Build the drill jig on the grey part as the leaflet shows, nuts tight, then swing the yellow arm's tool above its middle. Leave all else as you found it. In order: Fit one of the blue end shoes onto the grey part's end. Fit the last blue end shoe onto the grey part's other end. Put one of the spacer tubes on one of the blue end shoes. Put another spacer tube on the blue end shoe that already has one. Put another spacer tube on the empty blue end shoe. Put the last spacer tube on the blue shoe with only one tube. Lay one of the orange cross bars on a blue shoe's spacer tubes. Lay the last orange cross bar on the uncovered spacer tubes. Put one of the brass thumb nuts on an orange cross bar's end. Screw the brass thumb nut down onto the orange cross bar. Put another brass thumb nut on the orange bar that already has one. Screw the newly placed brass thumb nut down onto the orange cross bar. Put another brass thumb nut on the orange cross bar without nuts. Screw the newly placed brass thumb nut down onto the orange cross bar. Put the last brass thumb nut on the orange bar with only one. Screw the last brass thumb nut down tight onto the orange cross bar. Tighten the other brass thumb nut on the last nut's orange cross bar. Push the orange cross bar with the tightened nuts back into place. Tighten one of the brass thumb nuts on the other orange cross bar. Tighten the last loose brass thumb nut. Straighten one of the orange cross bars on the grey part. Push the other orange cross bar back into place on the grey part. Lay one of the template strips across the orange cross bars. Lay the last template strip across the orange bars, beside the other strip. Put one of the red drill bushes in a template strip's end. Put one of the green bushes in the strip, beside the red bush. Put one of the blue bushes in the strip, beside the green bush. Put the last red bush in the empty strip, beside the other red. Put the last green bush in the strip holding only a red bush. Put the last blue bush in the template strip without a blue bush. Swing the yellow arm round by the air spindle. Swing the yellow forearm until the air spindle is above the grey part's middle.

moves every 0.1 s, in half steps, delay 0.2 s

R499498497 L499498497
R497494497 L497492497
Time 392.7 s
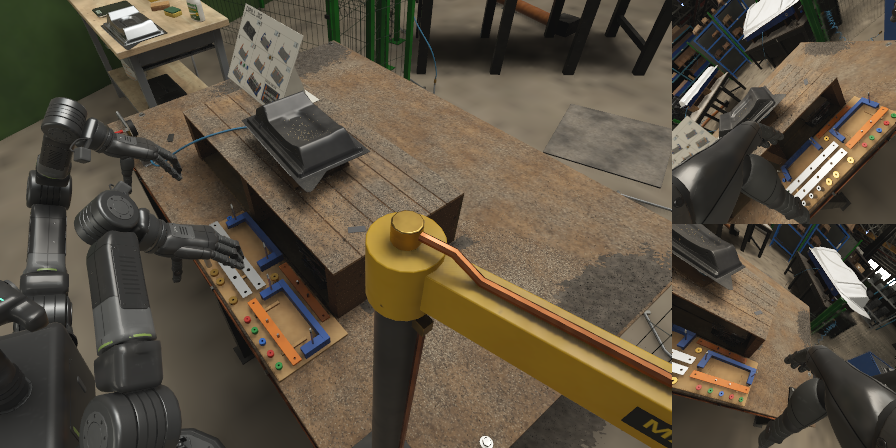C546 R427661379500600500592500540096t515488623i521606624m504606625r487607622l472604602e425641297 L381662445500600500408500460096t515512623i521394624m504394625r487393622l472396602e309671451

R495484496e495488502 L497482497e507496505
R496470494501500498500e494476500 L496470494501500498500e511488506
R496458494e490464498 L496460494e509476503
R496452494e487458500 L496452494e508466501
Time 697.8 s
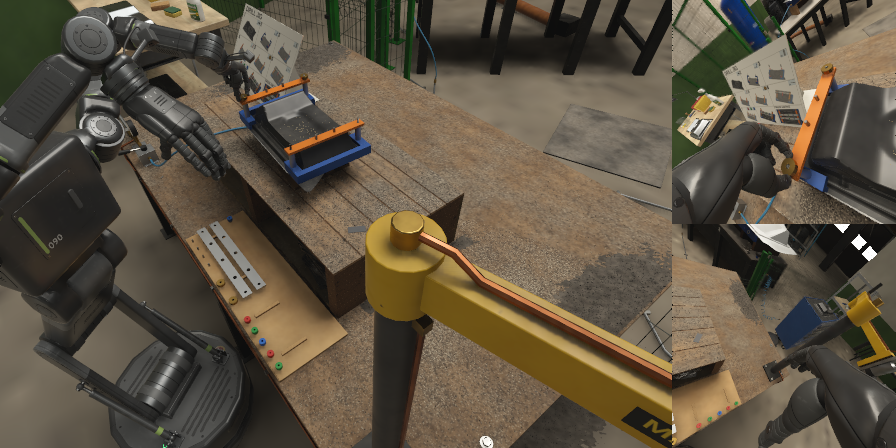C546 R431612399500600500594500466096t515488623i521606624m504606625r487607622l472604602e367593346 L415673561501600501485501401005t504467625i527438626m506456575r491459567l479460561e333612544

Lt495500500i503500500
Lt496502500i504498500
Lt499505500i501496500
Lt506508500i494493500
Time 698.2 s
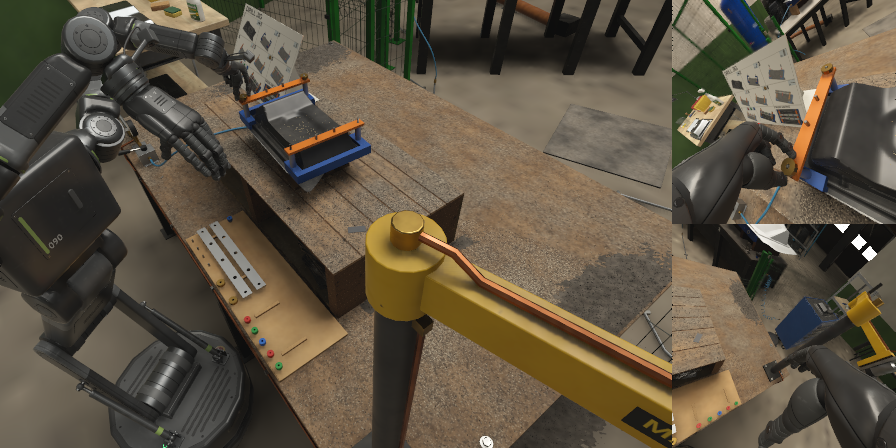C546 R431613399500600500594500466096t515488623i521606624m504606625r487607622l472604602e367593346 L415673561501600501485501401004t498466625i531439626m506456575r491459567l479460561e333612544

Lt514509500i487492500
Lt516507500i485494500
Lt511502499i490499499
Lt505496499i496505499
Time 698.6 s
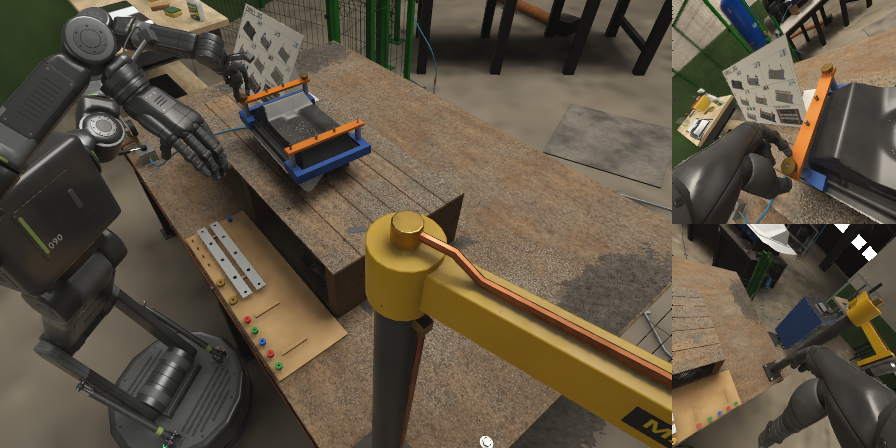C546 R431612399500600500594500466096t515488623i521606624m504606625r487607622l472604602e367593345 L415673561501600501485501401017t511475625i519430626m506456575r491459567l479460561e333612544

Lt502492499i500509499
Lt501491499i501509499
Lt499493499
Lt497494499
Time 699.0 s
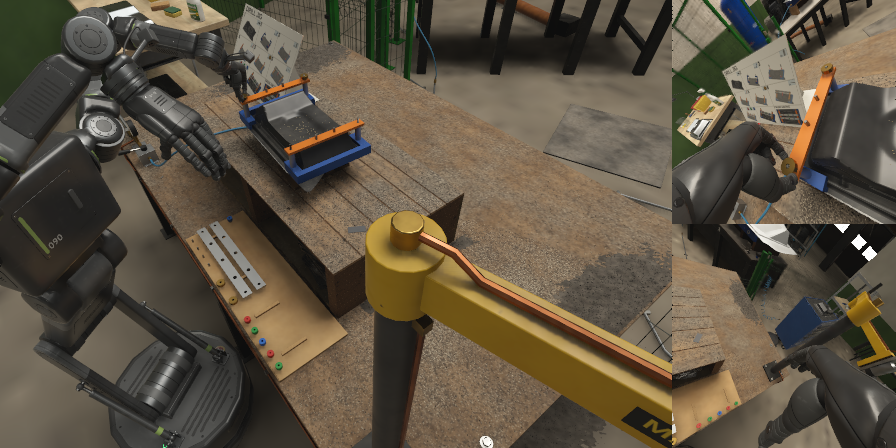C546 R431612399500600500594500466096t515488623i521606624m504606625r487607622l472604602e367593346 L415673561501600501485501401011t516471625i515435626m506456575r491459567l479460561e333612544

Lt496494499i503507499
Lt494493499i505508499
Lt493492498i506508498
Lt494490499i506509498
Lt496490499i505510498
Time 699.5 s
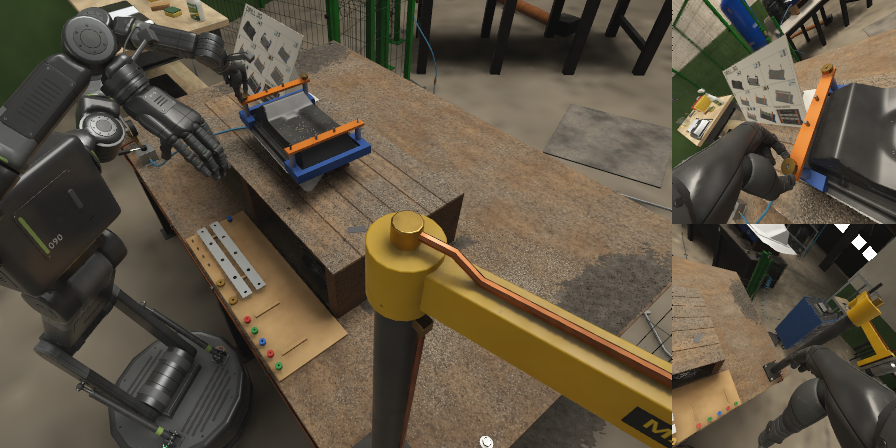C546 R431612399500600500594500466096t515488623i521606624m504606625r487607622l472604602e367593346 L415673561501600501485501401009t510470625i521435626m506456575r491459567l479460561e333612544

Lt497490499i503510498
Lt499491499i501509498
Lt496499500i503501500
Lt495502500i504499500
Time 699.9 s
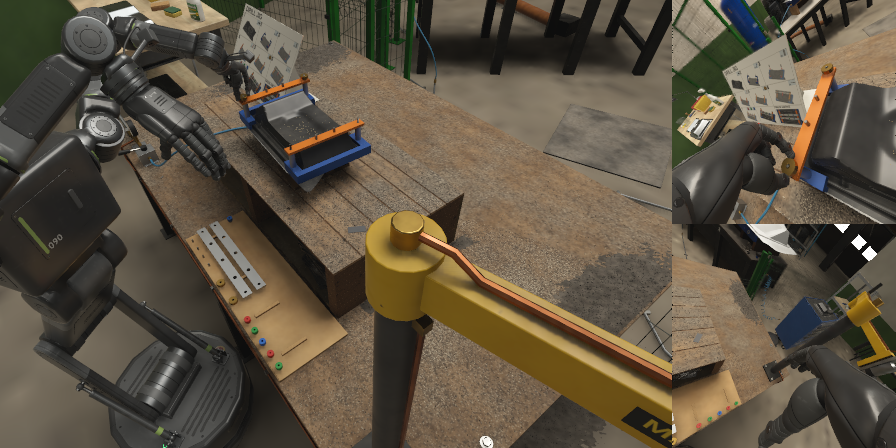C546 R431612399500600500594500466096t515488623i521606624m504606625r487607622l472604602e367593346 L415673561501600501485501401002t502465625i528440626m506456575r491459567l479460561e333612544

Lt497504500i503497500
Lt503506500i497494500
Lt510508500i489492500
Lt515508500i484493500
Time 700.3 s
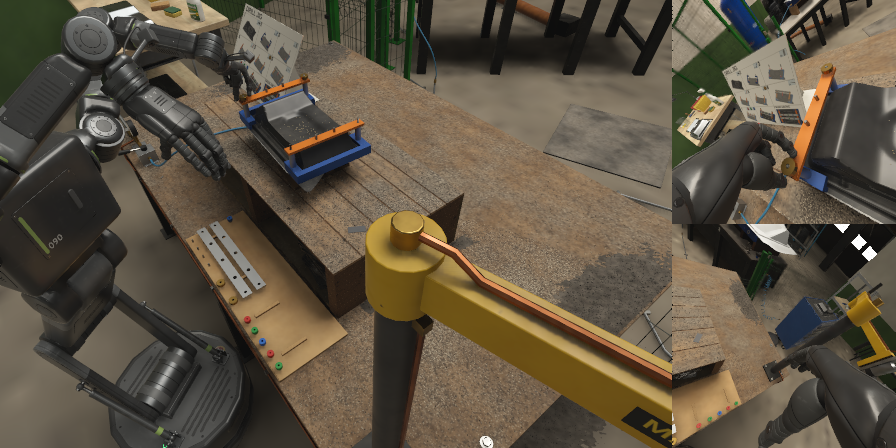C546 R431612399500600500594500466096t515488623i521606624m504606625r487607622l472604602e367593346 L415673561501600501485501401007t499468625i531437626m506456575r491459567l479460561e333612544

Lt514504500i488497500
Lt508499499i494502499
Lt503493499i499507499
Lt501491499i501510499
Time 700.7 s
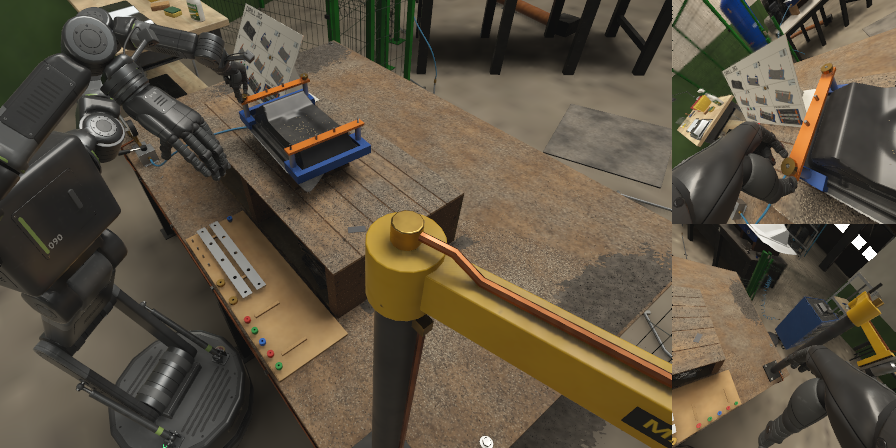C546 R431612399500600500594500466096t515488623i521606624m504606625r487607622l472604602e367593346 L415673561501600501485501401016t516474625i515431626m506456575r491459567l479460561e333612544

Lt499493499
Lt498494499
Lt496494498i502507498
Lt495493498i504507498
Lt494492499i506508498
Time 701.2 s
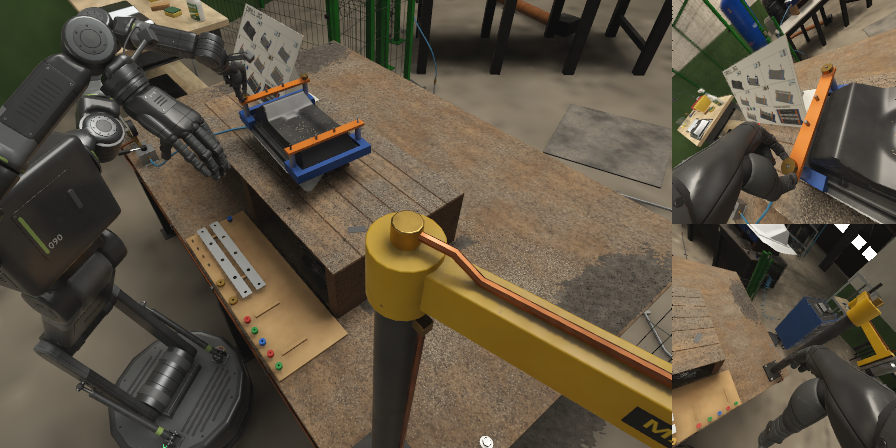C546 R431612399500600500594500466096t515488623i521606624m504606625r487607622l472604602e367593346 L415673561501600501485501401011t516471625i515435626m506456575r491459567l479460561e333612544

Lt493491499i506509498
Lt494490499i505510498
Lt496490499i503510498
Lt498490499i502510498
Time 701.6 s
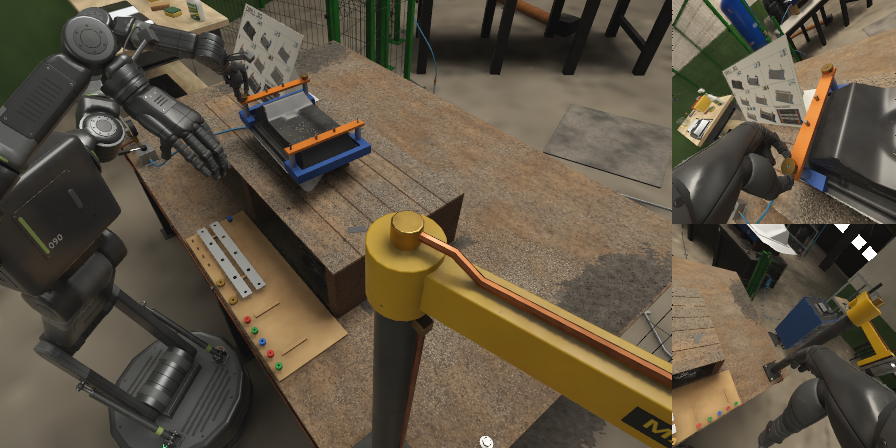C546 R431612399500600500594500466096t515488623i521606624m504606625r487607622l472604602e367593346 L415673561501600501485501401008t507469625i523436626m506456575r491459567l479460561e333612544

Lt496498500i503503500
Lt495501500i504500500
Lt496503500i504498500
Lt500505500i499495500
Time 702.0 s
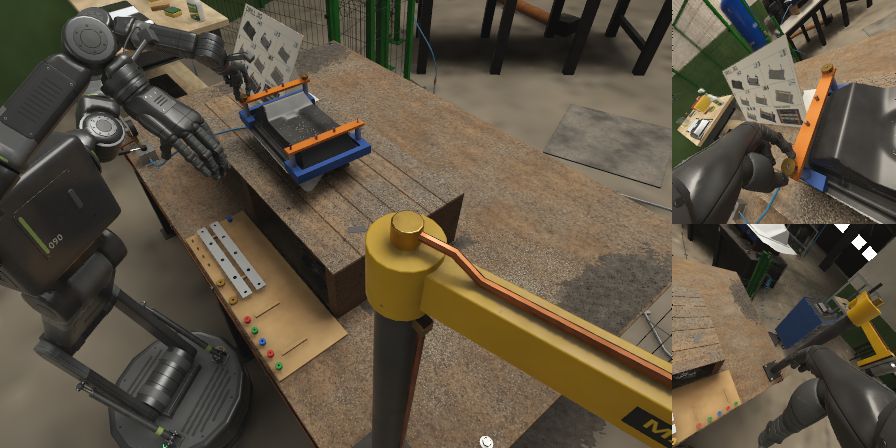C546 R431613399500600500594500466096t515488623i521606624m504606625r487607622l472604602e367593345 L415673561501600501485501401002t500465625i530440626m506456575r491459567l479460561e333612544

Lt508508500i492492500
Lt515508500i486492500
Lt516506500i486495500
Lt510501499i491500499
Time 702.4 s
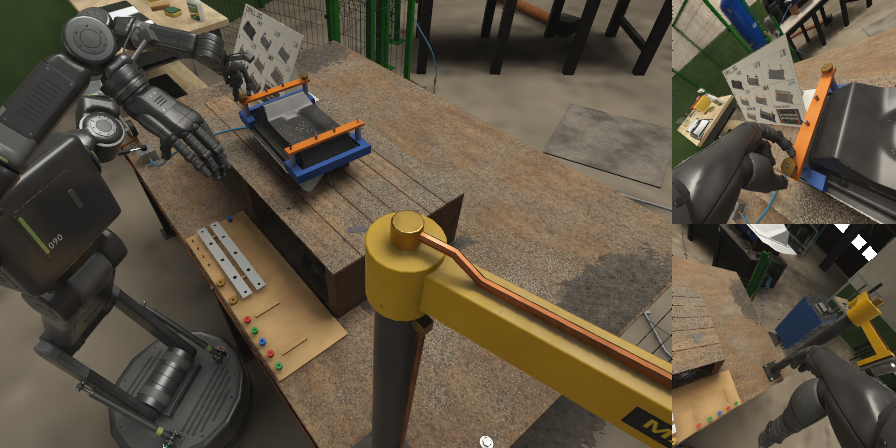C546 R431612399500600500594500466096t515488623i521606624m504606625r487607622l472604602e367593345 L415673561501600501485501401012t504471625i526433626m506456575r491459567l479460561e333612544

Lt504495499i497506499
Lt501491499i500509499
Lt499492499i501509499
Lt498494499
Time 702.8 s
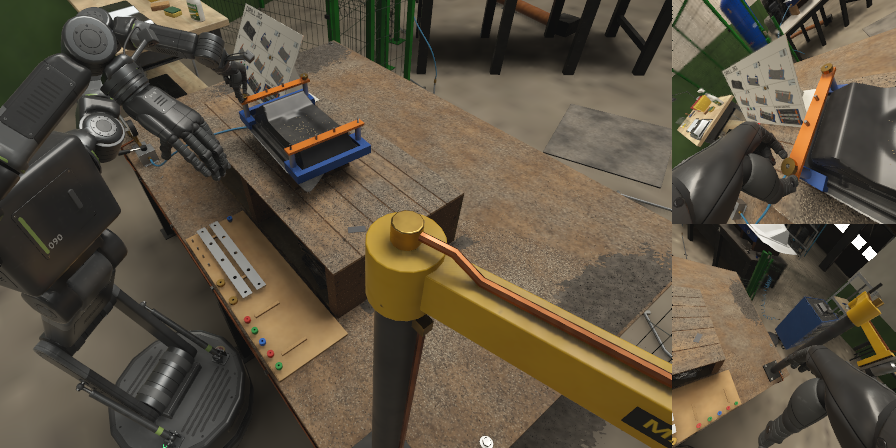C546 R431612399500600500594500466096t515488623i521606624m504606625r487607622l472604602e367593346 L415673561501600501485501401013t516472624i515433625m506456575r491459567l479460561e333612544

Lt497494499i502507499
Lt496493499i503507499
Lt495493498i505507498
Lt494492498i506508498
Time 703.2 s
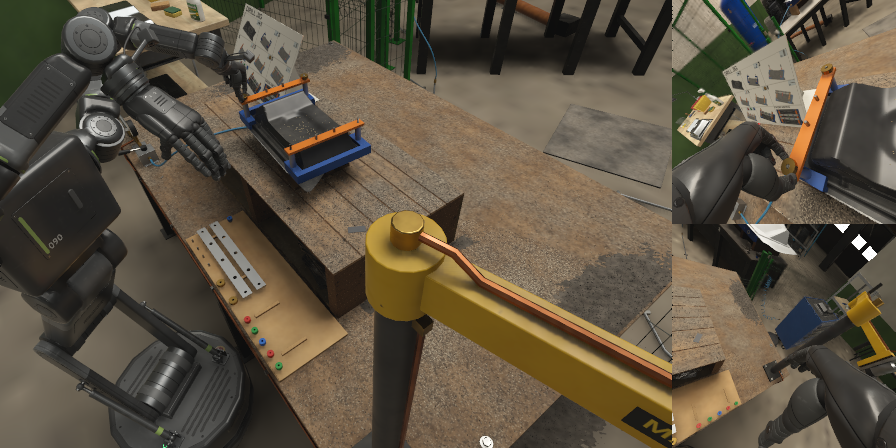C546 R431613399500600500594500466096t515488623i521606624m504606625r487607622l472604602e367593346 L415673561501600501485501401011t514471625i516435626m506456575r491459567l479460561e333612544

Lt494491499i505509498
Lt495490499i504510498
Lt497490499i503510498
Lt496497500i503503500
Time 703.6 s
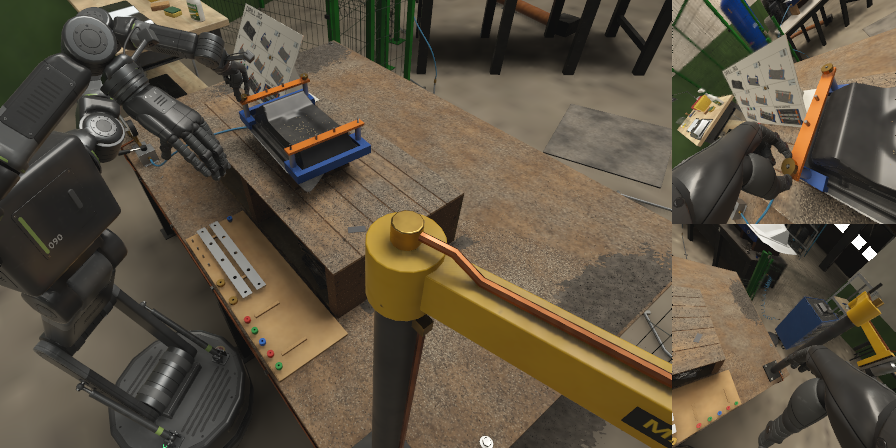C546 R431612399500600500594500466096t515488623i521606624m504606625r487607622l472604602e367593346 L415673561501600501485501401006t505468625i525437626m506456575r491459567l479460561e333612544

Lt496500500i503500500
Lt496503500i504498500
Lt499504500i502497500
Lt505507500i496494500
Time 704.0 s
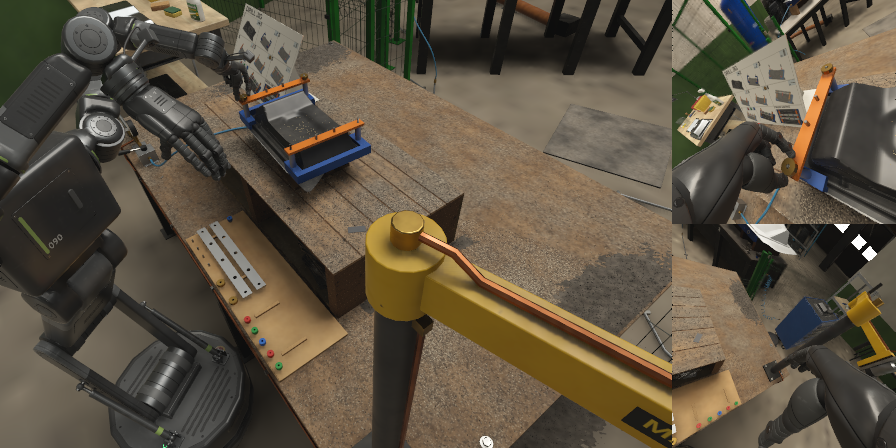C546 R431613399500600500594500466096t515488623i521606624m504606625r487607622l472604602e367593346 L415673561501600501485501401005t500467625i530438626m506456575r491459567l479460561e333612544

Lt511507500i488493500
Lt514506500i485495500
Lt511502500i489499500
Lt506497499i495504499
